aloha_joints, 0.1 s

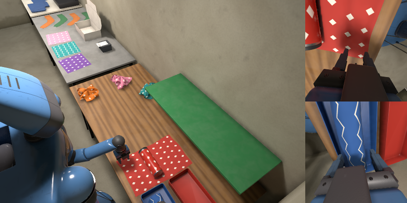R joints 27 -2 126 6 -113 -114, 405 -358 104, 23 0 -97, 97 0 23, 83. L joints -21 -7 121 -2 -111 -70, 372 108 45, 7 0 -100, -100 0 -7, 48. Torso joints 672. Base. Camera 135 -597 1348, 38 59 -72, 85 -52 2
[-0.372, -0.123, 2.117, -0.030, -1.932, -1.215, 0.51, 0.475, -0.032, 2.205, 0.110, -1.964, -1.994, 0.88, 0.672, 0.000, 0.000, 0.000]

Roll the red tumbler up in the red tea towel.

[-0.373, -0.121, 2.107, -0.026, -1.937, -1.212, 0.51, 0.352, -0.101, 2.284, 0.090, -1.961, -1.881, 0.77, 0.672, 0.000, 0.000, 0.000]
